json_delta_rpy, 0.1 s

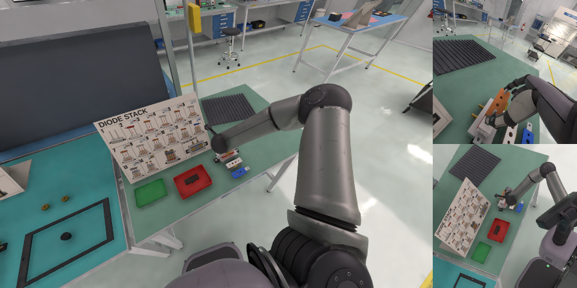R 529 -214 117, 44 9 -89, 21 -98 0, 42, tips 13 2 104, 12 75 105, 6 38 53, -9 37 47. Base. Head -18 52. Camera 122 -25 674, 58 -19 -79, -31 -95 0

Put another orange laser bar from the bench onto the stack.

{"arm": {"position": {"x": 0.0, "y": 0.0, "z": -2.4}, "grip": 0.34}}
